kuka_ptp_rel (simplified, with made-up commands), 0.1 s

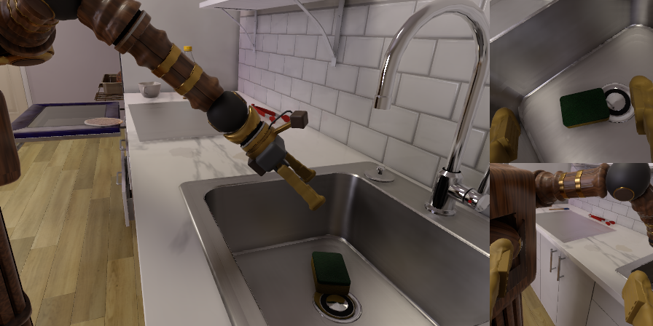R joints 137 45 33 111 30 -70 72, 352 -97 1199, -40 91 -7, 91 39 -17, 100. L joints 109 -12 -43 89 148 -20 81, 622 476 949, 63 44 -64, 57 -82 1, 100. Torso joints 420. Camera 858 -35 1210, -57 73 -37, 78 62 4

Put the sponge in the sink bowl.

END
